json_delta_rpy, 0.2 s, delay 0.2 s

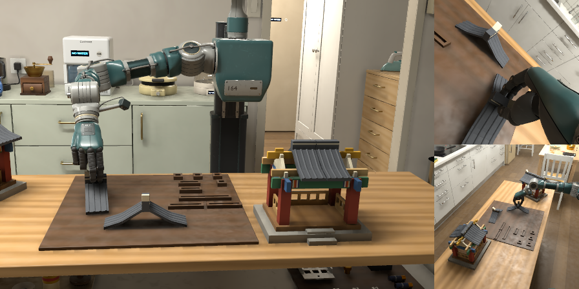R 569 -443 80, -2 1 -100, 99 15 -1, 13, tips 15 34 124, 24 62 125, 7 62 125, -10 40 62, -21 39 56. Base. Camera 1783 -278 480, -96 12 -25, 11 99 3

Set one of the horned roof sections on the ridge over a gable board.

{"arm": {"position": {"x": 7.3, "y": 18.7, "z": 33.1}, "rotation": {"roll": 0.1, "pitch": 0.0, "yaw": -0.8}, "grip": 0.00, "ring": {"ring_x": 0.1, "ring_y": 1.0, "ring_z": -1.8}, "little": {"little_x": -0.6, "little_y": -0.2, "little_z": -1.6}}}
